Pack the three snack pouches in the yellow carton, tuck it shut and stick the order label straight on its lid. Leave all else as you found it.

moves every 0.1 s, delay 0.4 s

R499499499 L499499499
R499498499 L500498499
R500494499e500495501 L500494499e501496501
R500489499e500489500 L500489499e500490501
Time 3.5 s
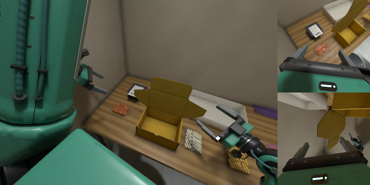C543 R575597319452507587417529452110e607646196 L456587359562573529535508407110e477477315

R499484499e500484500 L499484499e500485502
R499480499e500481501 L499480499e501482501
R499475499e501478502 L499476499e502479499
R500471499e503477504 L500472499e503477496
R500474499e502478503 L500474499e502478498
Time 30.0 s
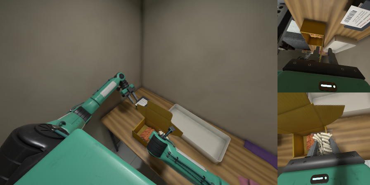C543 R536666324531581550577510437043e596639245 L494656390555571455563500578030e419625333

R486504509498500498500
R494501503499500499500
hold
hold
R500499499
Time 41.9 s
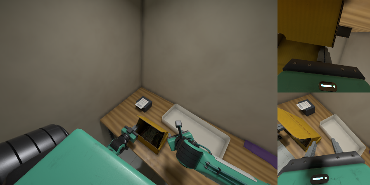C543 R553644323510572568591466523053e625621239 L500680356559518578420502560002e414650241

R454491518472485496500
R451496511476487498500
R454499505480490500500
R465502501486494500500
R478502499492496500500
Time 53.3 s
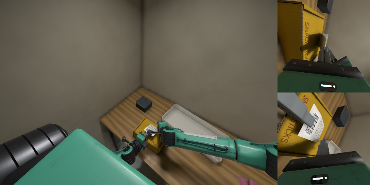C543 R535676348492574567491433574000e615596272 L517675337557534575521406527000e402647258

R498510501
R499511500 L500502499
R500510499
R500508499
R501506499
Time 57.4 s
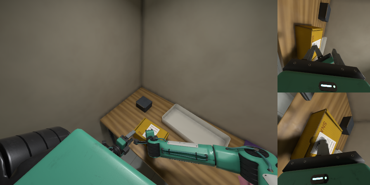C543 R518684338492574567491433573000e602609274 L491666328557534574521406527060e379628246

R527473473500500500531e531481487
R527474472
R525475474
R523478477
R517484483
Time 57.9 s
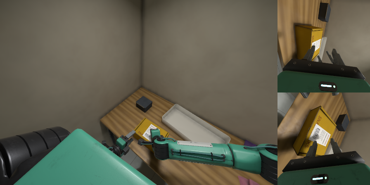C543 R525670331492574567491433574057e612600273 L491666328557534574521406527060e379628246

R511489488
R505494494
hold
R500500499
hold
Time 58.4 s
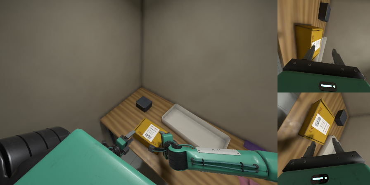C543 R536659320492574567491433574060e625592265 L491666328557534574521406527060e379628246

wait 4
L500500498
hold
hold
hold
L500499499
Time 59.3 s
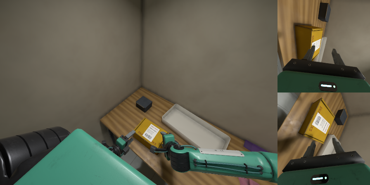C543 R537658319492574567491433574060e627591264 L491666328557534574521406527060e379628246

hold
hold
hold
hold
hold
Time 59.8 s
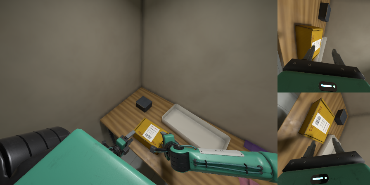C543 R537658319492574567491433574060e627591264 L491666328557534574521406527060e379628246

hold
hold
hold
hold
hold
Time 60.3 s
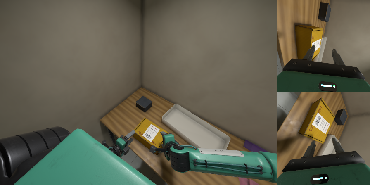C543 R537658319492574567491433574060e627591264 L491666328557534574521406527060e379628246

done
